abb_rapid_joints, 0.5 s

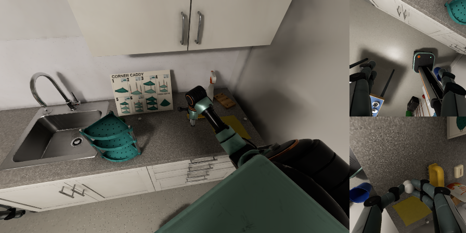R joints 13 27 102 18 -104 38, 506 -403 174, 18 -17 -97, 80 -56 24, 10, tips 0 -13 144, 12 15 146, -12 14 146. L joints -15 129 129 -68 54 -53, 380 352 349, 0 0 -100, 0 -100 0, 126, tips 0 75 145, 12 -74 147, -12 -74 147. Torso joints 934. Base. Head -32 48. Camera 120 -42 784, 57 -35 -74, -53 -85 0
T_ROB_R: MoveAbsJ [12.6,26.6,102.3,17.6,-103.7,37.6], vmax, fine, tool0;
T_ROB_R: g_MoveTo 10.2;
T_ROB_R: Set_thumb [0.0,-13.0,143.8];
T_ROB_R: Set_index [11.5,14.7,146.0];
T_ROB_R: Set_middle [-11.5,13.8,145.7];
T_ROB_L: MoveAbsJ [-15.2,128.7,128.9,-68.0,54.4,-52.9], vmax, fine, tool0;
T_ROB_L: g_MoveTo 126.1;
T_ROB_L: Set_thumb [0.0,75.1,145.4];
T_ROB_L: Set_index [11.5,-74.1,146.5];
T_ROB_L: Set_middle [-11.5,-74.1,146.5];
Set_torso [933.8];
Set_base [0.0,0.0,0.0];
Set_head [-32.0,48.0];

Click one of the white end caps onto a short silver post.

T_ROB_R: MoveAbsJ [24.0,8.4,99.6,3.8,-110.1,14.0], vmax, fine, tool0;
T_ROB_R: g_MoveTo 0.0;
T_ROB_R: Set_thumb [0.0,10.8,130.9];
T_ROB_R: Set_index [11.5,-4.9,137.4];
T_ROB_R: Set_middle [-11.5,-5.2,136.8];
T_ROB_L: MoveAbsJ [-15.1,128.5,129.0,-68.1,54.5,-52.9], vmax, fine, tool0;
Set_head [-31.9,48.0];
